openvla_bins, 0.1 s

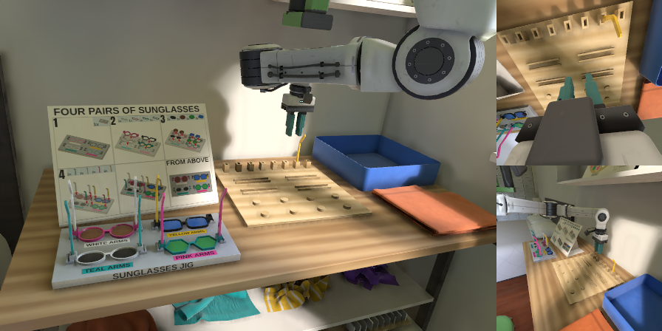R 151 -112 1183, -9 92 38, 94 -5 34, 25. Base. Camera 508, 9 -92 -37

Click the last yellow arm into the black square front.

137 123 144 129 128 128 68 128 128 128
